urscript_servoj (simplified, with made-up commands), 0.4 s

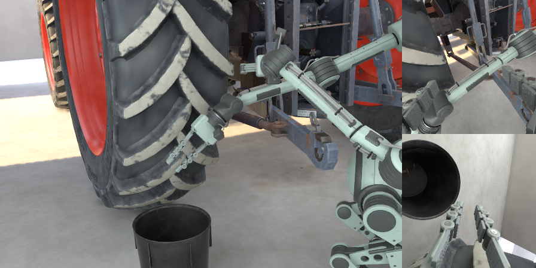R joints 64 -16 -70 31 47 -33 110, 769 242 448, 58 49 -65, 61 26 74, 24. L joints 18 44 -1 117 108 -66 137, 517 131 712, 30 -93 -21, -95 -30 -1, 116. Torso joints 51. Camera 279 1309 885, 34 -90 -29, -94 -34 -4
right: servoj([1.1111, -0.2722, -1.2135, 0.5454, 0.8222, -0.5680, 1.9183])
right: rq_move(202)
left: servoj([0.3188, 0.7644, -0.0169, 2.0372, 1.8879, -1.1546, 2.3924])
left: rq_move(0)
set_torso([0.051])

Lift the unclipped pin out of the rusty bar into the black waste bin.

right: servoj([1.1210, -0.2816, -1.1930, 0.5411, 0.8013, -0.5582, 1.9703])
